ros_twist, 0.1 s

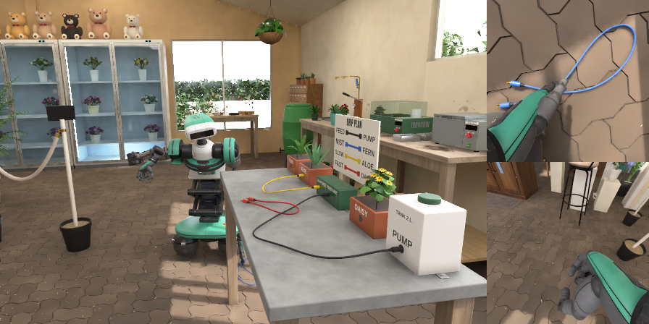R 535 -317 753, 42 20 -88, 9 -98 -18, 13, tips 17 27 107, 17 67 108, 6 43 75, -10 40 66, -21 39 60. L 283 215 85, 37 -72 -59, 12 -59 80, 29, tips 55 -104 74, 27 -143 97, 4 -153 102, -17 -145 98, -40 -123 85. Base. Camera 2640 440 1324, -98 -5 -21, -5 100 -2

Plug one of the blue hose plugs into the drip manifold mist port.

right_twist: {linear: {x: 0.000, y: 0.000, z: 0.000}, angular: {x: 0.00, y: 0.00, z: 0.00}}
right_gripper: {position: 0.013}
right_thumb: {thumb_x: 0.000, thumb_y: 0.000, thumb_z: 0.000}
right_index: {index_x: 0.000, index_y: 0.000, index_z: 0.000}
right_middle: {middle_x: 0.000, middle_y: 0.000, middle_z: 0.000}
right_ring: {ring_x: 0.000, ring_y: 0.000, ring_z: 0.000}
right_little: {little_x: 0.000, little_y: 0.000, little_z: 0.000}
left_twist: {linear: {x: 0.002, y: -0.004, z: 0.000}, angular: {x: 0.00, y: 0.00, z: 0.00}}
left_gripper: {position: 0.029}
left_thumb: {thumb_x: 0.000, thumb_y: 0.000, thumb_z: 0.000}
left_index: {index_x: 0.000, index_y: 0.000, index_z: 0.000}
left_middle: {middle_x: 0.000, middle_y: 0.000, middle_z: 0.000}
left_ring: {ring_x: 0.000, ring_y: 0.000, ring_z: 0.000}
left_little: {little_x: 0.000, little_y: 0.000, little_z: 0.000}
cmd_vel: {linear: {x: 0.000, y: 0.000}, angular: {z: 0.00}}
